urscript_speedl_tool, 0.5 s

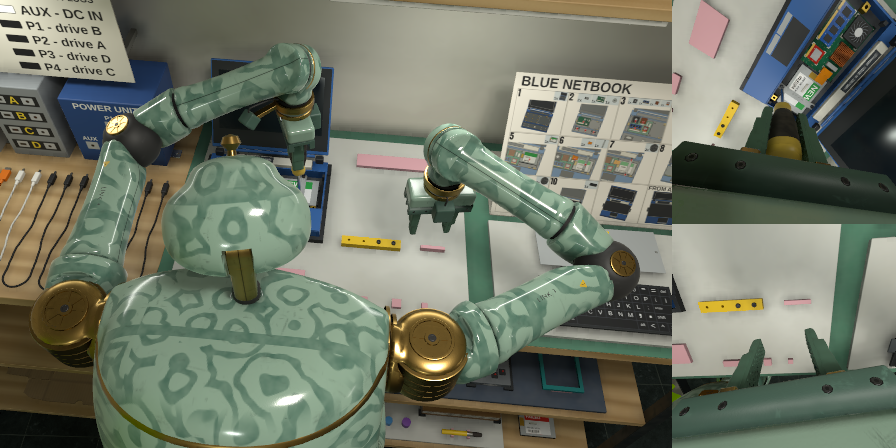R 200 871 649, -1 100 6, 100 1 9, 52. L -51 826 774, 0 100 1, -28 -1 96, 29. Base. Camera 1842, 3 80 60, 100 -3 0

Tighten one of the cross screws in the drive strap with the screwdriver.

speedl(in_tool([0.000, 0.000, 0.000, 0.00, 0.00, 0.00]), a=5) # right
rq_move(135) # right
speedl(in_tool([0.006, -0.002, -0.013, 0.01, 0.00, -0.85]), a=5) # left
rq_move(254) # left
set_base([0.000, 0.000, 0.000])
